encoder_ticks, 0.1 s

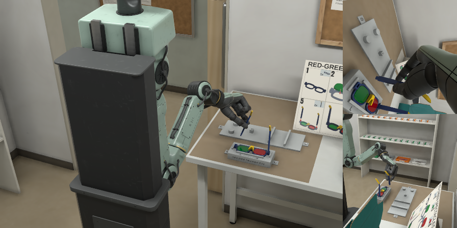R joints 9 -1 129 -28 -80 -27, 525 -193 132, -1 -66 -75, 100 -5 3, 0, tips 19 45 149, 21 70 150, 9 53 76, -14 51 68. Torso joints 676. Base. Camera -936 -525 1078, 78 35 -52, 38 -92 -4
2147,2042,3510,1729,1137,1740,0,19,45,149,21,70,150,9,53,76,-14,51,68,676,0,0,2048

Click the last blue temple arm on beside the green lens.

2067,2001,3513,1596,1170,1770,0,20,54,146,22,62,148,9,53,76,-14,51,68,676,0,0,2048
